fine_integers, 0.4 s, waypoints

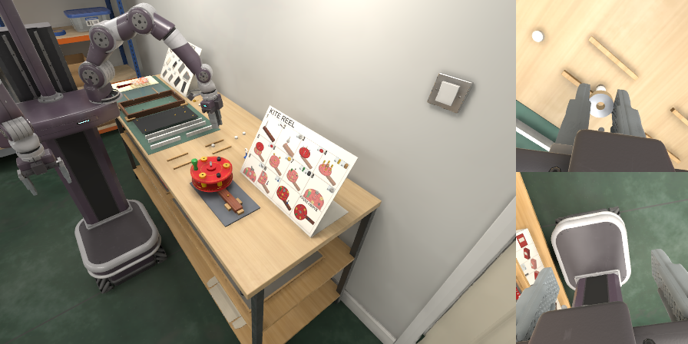R 334 -104 99, 0 0 -100, 0 -100 0, 94. L 352 550 126, 13 9 -99, 50 -87 -1, 25. Base. Camera 1342 40 755, -62 46 -64, 60 80 0
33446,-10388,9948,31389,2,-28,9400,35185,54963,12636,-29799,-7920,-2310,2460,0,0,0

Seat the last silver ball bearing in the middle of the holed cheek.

33423,-10380,9955,31402,2,-31,9400,49054,45899,14979,-30256,-6669,-2397,14,-1,-3,0
